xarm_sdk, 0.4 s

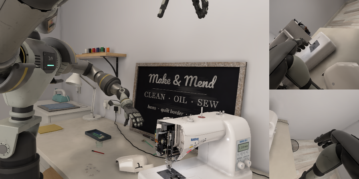R 573 -171 606, 0 0 -100, 100 0 0, 81, tips 13 -10 103, 18 89 104, 3 90 105, -11 90 102, -24 88 86. L 428 259 181, 10 -23 -97, -46 85 -25, 81, tips 12 31 89, 18 -110 90, 3 -111 91, -11 -111 88, -25 -104 72. Camera 481 -682 472, -4 99 -11, 100 4 2
right.set_servo_cartesian([572.6, -171.0, 606.3, 179.9, -0.1, 90.0])
right.set_gripper_position(850)
right.move_thumb(12.5, -10.4, 103.3)
right.move_index(17.8, 89.0, 104.3)
right.move_middle(3.3, 89.6, 105.3)
right.move_ring(-10.6, 89.9, 102.2)
right.move_little(-23.7, 87.8, 85.8)
left.set_servo_cartesian([428.2, 259.4, 180.6, -165.4, -1.1, -152.0])
left.set_gripper_position(850)
left.move_thumb(12.5, 30.7, 89.2)
left.move_index(17.6, -110.3, 89.7)
left.move_middle(3.2, -110.8, 90.8)
left.move_ring(-10.7, -110.7, 88.0)
left.move_little(-25.2, -103.5, 71.9)

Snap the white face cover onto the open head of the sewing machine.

left.set_servo_cartesian([432.8, 245.4, 114.8, -164.5, -0.1, -158.5])
left.move_thumb(12.5, 30.8, 89.1)
left.move_index(17.5, -110.5, 89.5)
left.move_middle(3.3, -110.6, 91.5)
left.move_ring(-10.6, -110.8, 87.9)
left.move_little(-26.4, -105.8, 68.9)
